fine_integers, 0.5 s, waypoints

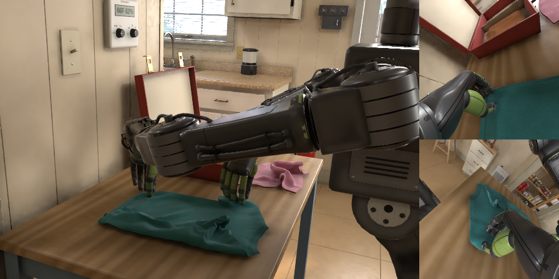R 329 -156 28, 0 3 -100, 9 100 3, 22, tips 15 28 124, 21 65 125, 4 65 125, -12 66 121, -28 68 109. L 579 -102 20, 1 -2 -100, -43 90 -2, 19, tips 15 -30 124, 21 -64 125, 4 -64 125, -13 -64 121, -27 -66 109. Base. Camera 60 790 461, 35 -90 -27, -93 -38 4
32856,-15646,2839,-1446,-31376,-466,2186,1511,2843,12391,2134,6534,12512,392,6524,12517,-1240,6595,12129,-2757,6767,10921,57945,-10177,1984,-6953,30533,-311,1868,1524,-3003,12426,2078,-6364,12515,417,-6378,12506,-1255,-6399,12138,-2737,-6617,10945,0,0,0

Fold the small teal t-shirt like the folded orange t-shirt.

32856,-15646,2439,-1558,-31365,-570,2181,1509,2933,12396,2130,6464,12510,394,6531,12515,-1235,6422,12125,-2722,6698,10922,57945,-10177,1584,-6859,30523,-478,1887,1540,-2927,12387,2076,-6374,12515,419,-6385,12504,-1253,-6405,12135,-2738,-6622,10943,28,0,0
